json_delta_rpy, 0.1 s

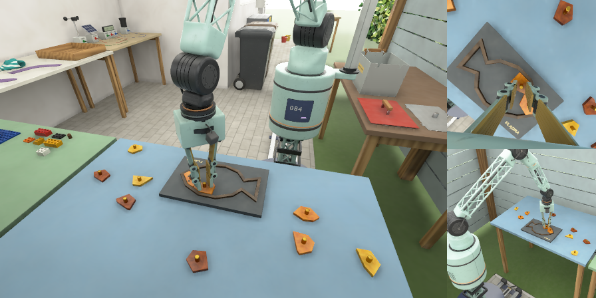R 737 -292 49, 0 0 -100, 60 -80 0, 25. Base. Camera 1227 -91 546, -79 -22 -58, -26 97 -1

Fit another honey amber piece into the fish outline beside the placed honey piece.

{"arm": {"grip": 0.17}}
